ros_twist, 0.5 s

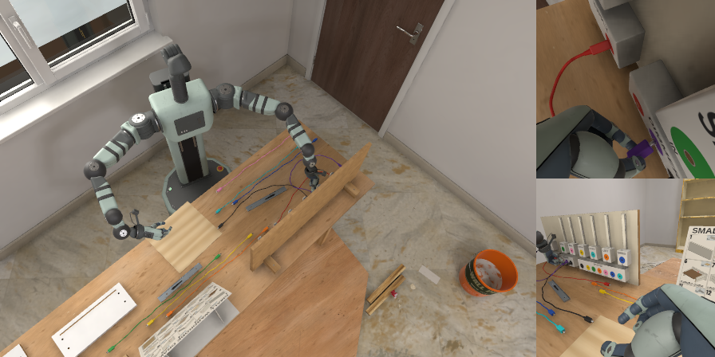R 511 -286 201, -38 69 -62, 87 49 1, 15, tips 13 20 104, 13 59 105, 5 37 62, -8 34 55. L 597 465 51, 64 -41 -65, 30 -65 70, 2, tips 12 -28 104, 13 -48 106, 5 -38 53, -9 -36 47. Base. Camera 1280 -248 1892, -41 25 -88, 45 89 5

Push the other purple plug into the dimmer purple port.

right_twist: {linear: {x: 0.000, y: -0.001, z: 0.000}, angular: {x: 0.00, y: 0.00, z: 0.00}}
right_gripper: {position: 0.015}
right_thumb: {thumb_x: 0.000, thumb_y: 0.000, thumb_z: 0.000}
right_index: {index_x: 0.000, index_y: 0.000, index_z: 0.000}
right_middle: {middle_x: 0.000, middle_y: 0.000, middle_z: 0.000}
right_ring: {ring_x: 0.000, ring_y: 0.000, ring_z: 0.000}
left_twist: {linear: {x: 0.008, y: 0.001, z: 0.001}, angular: {x: 0.00, y: 0.00, z: 0.00}}
left_gripper: {position: 0.000}
left_thumb: {thumb_x: 0.006, thumb_y: -0.022, thumb_z: -0.011}
left_index: {index_x: 0.005, index_y: 0.020, index_z: -0.012}
left_middle: {middle_x: 0.000, middle_y: 0.000, middle_z: 0.000}
left_ring: {ring_x: 0.000, ring_y: 0.000, ring_z: 0.000}
cmd_vel: {linear: {x: 0.000, y: 0.000}, angular: {z: 0.000}}
